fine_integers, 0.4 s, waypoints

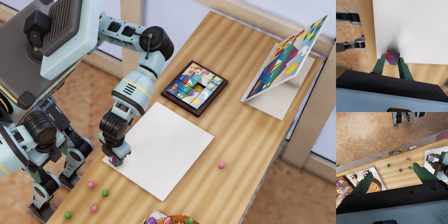R 357 -244 223, 0 0 -100, 0 100 0, 110. L 429 -28 38, -1 0 -100, 98 -20 -1, 35. Base. Camera 1023 -700 1579, -29 50 -81, 82 57 5
35699,-24379,22346,1,-31414,-6,11000,42913,-2802,3751,-24256,-19882,79,3502,0,0,0

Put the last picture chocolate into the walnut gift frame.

35686,-24371,22353,8,-31417,-5,11000,43816,3544,7134,-26015,-17543,45,3094,-1,7,0
